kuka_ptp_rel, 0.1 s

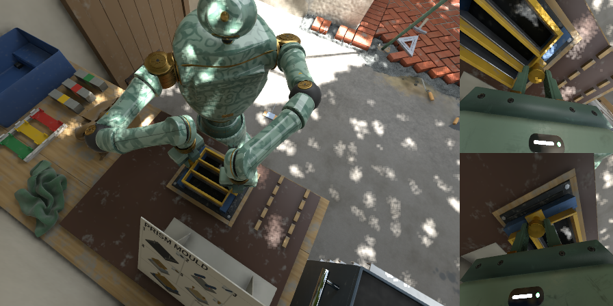R joints 94 50 -62 126 -139 142 168, 427 -208 113, 1 1 -100, -54 84 0, 31. L joints 121 -8 -102 56 -102 106 -168, 560 -74 117, 0 0 -100, 28 96 0, 30. Torso joints 207. Base. Camera 743 -165 815, -40 13 -91, 25 97 3

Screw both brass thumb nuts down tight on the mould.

R: PTP_REL {A1 0.58, A2 0.09, A3 -0.71, A4 0.01, A5 0.56, A6 -0.61, A7 -2.84}
R: GRIP(0.0)
L: PTP_REL {A1 -0.06, A2 0.03, A3 0.11, A4 0.04, A5 -0.15, A6 0.05, A7 3.35}
L: GRIP(0.0)
